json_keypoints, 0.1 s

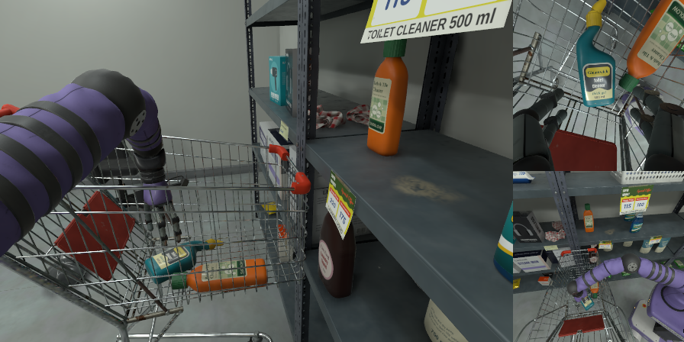R 561 351 750, -8 -9 -99, -29 -95 11, 100, tips 18 -58 147, 18 58 147, -18 58 146, -18 -59 146. Camera 187 -272 1204, 73 56 -39, 60 -80 -4
{"arm": {"points": [570.5, 362.1, 869.0, 578.8, 407.9, 743.1, 544.0, 293.4, 756.7], "thumb": [18.3, -58.3, 146.8], "index": [18.4, 58.1, 146.5], "middle": [-18.4, 58.0, 146.5], "ring": [-18.4, -58.6, 146.3]}}

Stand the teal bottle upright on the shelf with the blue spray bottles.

{"arm": {"points": [569.1, 363.0, 865.0, 577.9, 409.5, 739.3, 543.1, 294.7, 752.4], "thumb": [18.3, -58.5, 146.7], "index": [18.4, 58.5, 146.5], "middle": [-18.4, 58.3, 146.4], "ring": [-18.4, -58.9, 146.2]}}
